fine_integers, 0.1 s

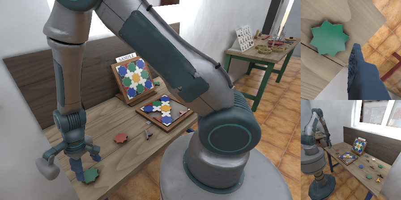R 253 394 57, -13 14 -98, -68 71 19, 78. Base. Camera -172 272 611, 78 -31 -55, -40 -92 -4
25250,39437,5706,11393,-28345,-2717,7753,0,0,0

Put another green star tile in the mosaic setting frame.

25232,39433,5325,11392,-28344,-2716,7753,13,24,0
